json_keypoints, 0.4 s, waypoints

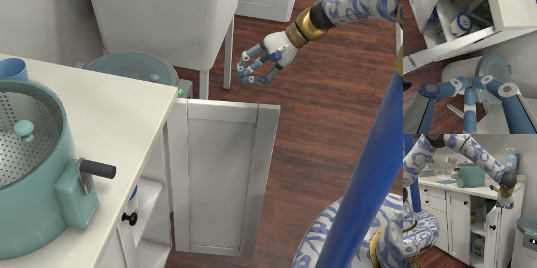R 389 459 902, -33 64 -69, 63 70 35, 8, tips 0 -12 147, 11 6 147, -10 6 146. Camera -492 228 1654, 63 25 -73, 37 -93 1
{"arm": {"points": [428.9, 382.0, 985.4, 380.5, 449.1, 897.4, 398.4, 468.9, 907.2], "thumb": [0.0, -12.3, 146.8], "index": [10.7, 6.4, 146.8], "middle": [-10.2, 6.0, 146.5]}}

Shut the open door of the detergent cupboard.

{"arm": {"points": [414.2, 376.2, 922.4, 366.1, 443.5, 834.3, 384.1, 463.4, 844.3], "thumb": [0.0, -12.3, 147.0], "index": [10.4, 6.5, 147.1], "middle": [-10.5, 6.3, 146.7]}}
